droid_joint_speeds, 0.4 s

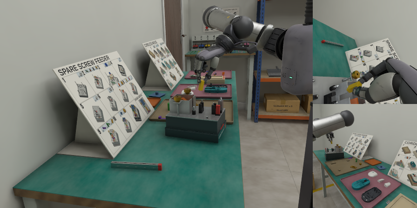R joints 118 35 82 134 -118 -83 88, 418 19 188, 24 -5 -97, 95 23 23, 1, tips 13 29 105, 14 49 106, 6 36 57, -8 35 51. Torso joints 691. Base. Camera 614 802 369, -6 -95 -30, -99 8 -6

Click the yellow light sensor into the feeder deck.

[0.15, -0.63, -0.07, -0.15, 0.37, -0.59, 0.91, 1.00, 0.000, 0.000, 0.000, 0.000, 0.000, 0.000, 0.000, 0.000, 0.000, 0.000, 0.000, 0.000, 0.000, 0.000, 0.000, 0.000]
